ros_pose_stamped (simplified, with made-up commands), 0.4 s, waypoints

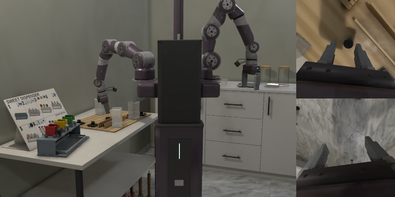R 53 -416 299, 0 0 -100, 92 40 0, 94. L 434 460 77, 23 -20 -95, -97 -17 -20, 48. Base. Camera -1834 111 592, 98 3 -19, 3 -100 -1
right_pose: {position: {x: 0.0535, y: -0.4164, z: 0.2987}, orientation: {x: -0.548, y: -0.836, z: 0.000, w: 0.001}}
right_gripper: {position: 0.0940}
left_pose: {position: {x: 0.4336, y: 0.4598, z: 0.0772}, orientation: {x: -0.748, y: 0.646, z: -0.152, w: 0.001}}
left_gripper: {position: 0.0476}
base: {forward: 0.0000, left: 0.0000, turn_left: 0.000}

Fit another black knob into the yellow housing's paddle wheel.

left_pose: {position: {x: 0.4344, y: 0.4600, z: 0.0723}, orientation: {x: -0.837, y: 0.476, z: -0.268, w: -0.036}}
base: {forward: 0.0001, left: -0.0001, turn_left: 0.000}
